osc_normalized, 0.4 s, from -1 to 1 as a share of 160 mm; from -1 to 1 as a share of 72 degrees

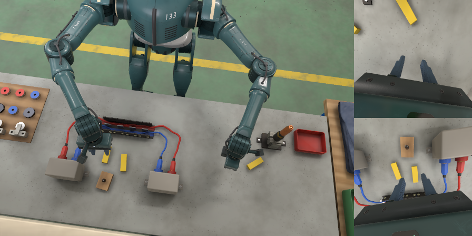R 631 -139 952, 15 0 -99, 10 -100 2, 42. L 586 373 913, 2 10 -100, 98 -17 0, 42. Base. Camera 841 140 1919, -38 0 -93, -13 99 5

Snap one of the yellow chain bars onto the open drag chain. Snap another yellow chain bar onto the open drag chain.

[0.011, 0.401, -0.187, -0.004, 0.026, 0.033, 0.24, -0.106, 0.625, -0.025, -0.061, -0.013, 0.499, 0.24, 0.000, 0.000, 0.000]
